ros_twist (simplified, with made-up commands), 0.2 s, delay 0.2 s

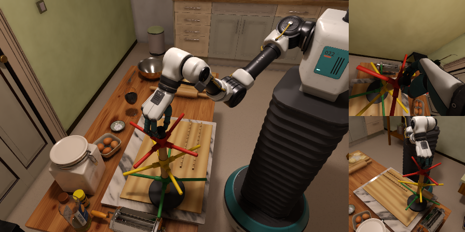R 618 -345 1177, -1 0 -100, 100 -9 -1, 24, tips 15 27 124, 24 65 125, 6 66 125, -10 40 59, -21 40 54. Base. Camera 973 15 1712, -56 -47 -69, -62 78 -3

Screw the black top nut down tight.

twist: {linear: {x: -0.003, y: -0.001, z: -0.001}, angular: {x: 0.00, y: 0.01, z: -2.13}}
gripper: {position: 0.009}
thumb: {thumb_x: 0.000, thumb_y: 0.000, thumb_z: 0.000}
index: {index_x: 0.000, index_y: 0.000, index_z: 0.000}
middle: {middle_x: 0.000, middle_y: 0.000, middle_z: 0.000}
ring: {ring_x: -0.002, ring_y: 0.004, ring_z: -0.005}
little: {little_x: 0.000, little_y: 0.000, little_z: 0.000}
cmd_vel: {linear: {x: 0.000, y: 0.000}, angular: {z: 0.00}}
